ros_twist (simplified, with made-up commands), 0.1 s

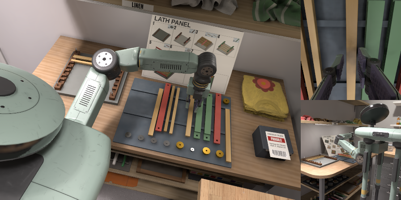R 653 -361 855, 1 0 -100, 9 -100 0, 25. Base. Camera -45 -306 1682, 62 12 -77, 28 -96 8

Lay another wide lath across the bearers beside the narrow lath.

twist: {linear: {x: -0.020, y: -0.003, z: -0.049}, angular: {x: 0.00, y: 0.03, z: 0.00}}
gripper: {position: 0.025}
cmd_vel: {linear: {x: 0.000, y: 0.000}, angular: {z: 0.00}}
